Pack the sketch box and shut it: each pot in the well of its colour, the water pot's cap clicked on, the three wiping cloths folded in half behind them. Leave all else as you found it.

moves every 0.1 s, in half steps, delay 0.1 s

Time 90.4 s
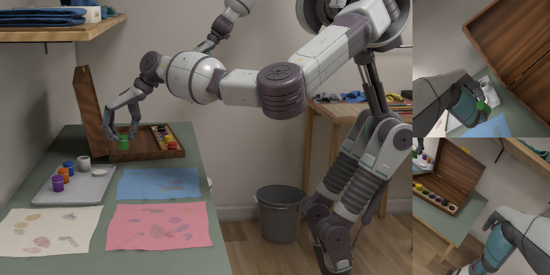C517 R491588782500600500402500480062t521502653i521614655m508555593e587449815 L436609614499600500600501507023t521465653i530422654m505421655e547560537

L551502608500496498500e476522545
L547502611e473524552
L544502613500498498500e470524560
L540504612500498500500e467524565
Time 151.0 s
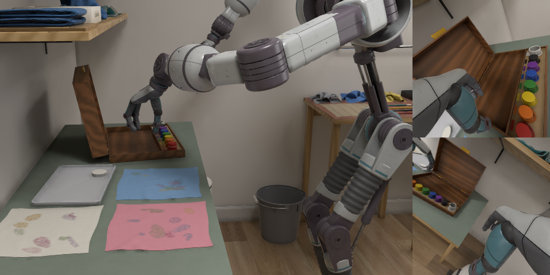C517 R491588782500600500402500480062t521502653i521614655m508555593e587449815 L445613640500600500586500449061t521483653i530402655m506401654e539540536

L444508396500532500500
L437510402500534500500i500499500
L428514409500534500500
L421516416500534500500
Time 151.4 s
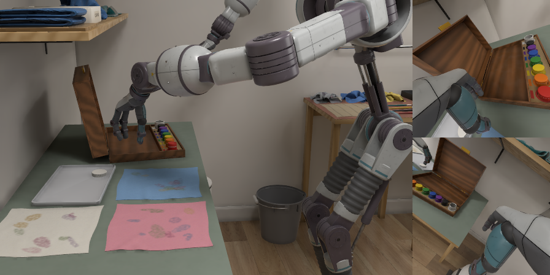C517 R491588782500600500402500481062t521502653i521614655m508555593e587448815 L434615619500600500573500431062t521483653i530401655m506401654e540538534

L420518422500534500500
L423520428498532500500
L444530446498524500500
L465538466498514500500
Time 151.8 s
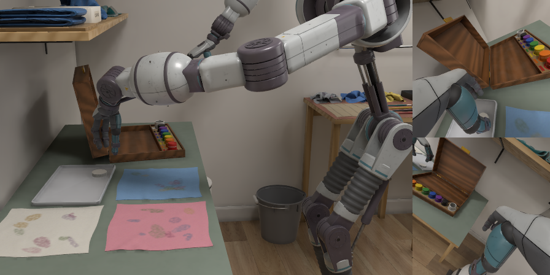C517 R491588782500600500402500481062t521502653i521614655m508555593e587448815 L418619604500600500555500417062t521483653i530401655m506401654e533544546

L485544483498506502500
L493544493e493516519
L498540498e496512512
L500532500
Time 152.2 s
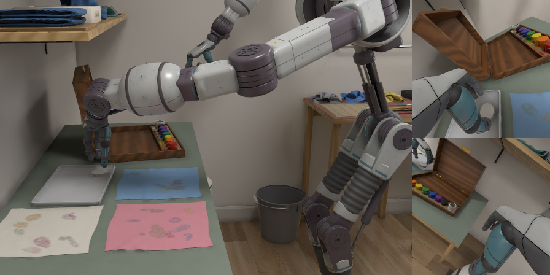C517 R491588782500600500402500480062t521502653i521614655m508555593e587448815 L415628600500600500552500414062t521483653i530401655m506401654e531548551

L500522500
L500514500
hold
hold
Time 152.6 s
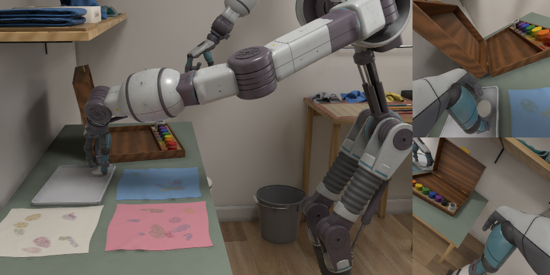C517 R491588782500600500402500480062t521502653i521614655m508555593e587448815 L414632600500600500552500414062t521483653i530401655m506401654e531550552

hold
Li500501500m500501500
L500502500
L500504500t500499500
L500508500i500501500
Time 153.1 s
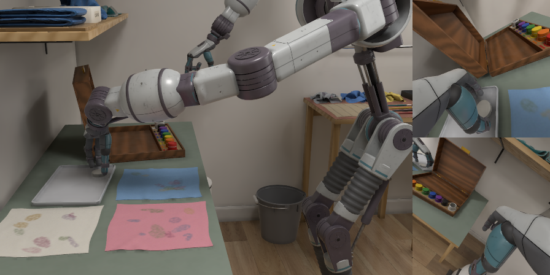C517 R491588782500600500402500480062t521502653i521614655m508555593e587448815 L415632600500600499552500414061t521483653i530401655m506401654e531550552

L500510498t500498500i500501500m500501500
L500510500t500496500i500502500
L500510500t500499500m500501500
L500510500t500498500i500502500m500501500
